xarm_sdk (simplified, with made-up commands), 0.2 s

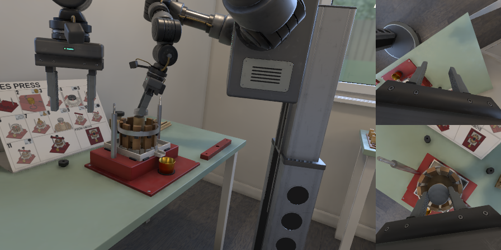R 420 -33 969, 32 12 -94, 38 -93 0, 49. L 430 370 1057, 1 0 -100, 93 38 1, 54. Base. Camera 146 823 1174, 11 -96 -27, -99 -14 9
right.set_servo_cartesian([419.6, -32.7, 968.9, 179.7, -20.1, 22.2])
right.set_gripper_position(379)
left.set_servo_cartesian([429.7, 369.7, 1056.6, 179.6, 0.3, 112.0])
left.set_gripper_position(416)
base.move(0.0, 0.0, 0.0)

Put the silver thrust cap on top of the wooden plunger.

right.set_servo_cartesian([424.6, -30.9, 965.7, 180.2, -20.2, 22.0])
right.set_gripper_position(303)
left.set_servo_cartesian([429.9, 369.6, 1056.6, 179.6, 0.3, 112.0])
base.move(-0.1, 0.0, 0.0)
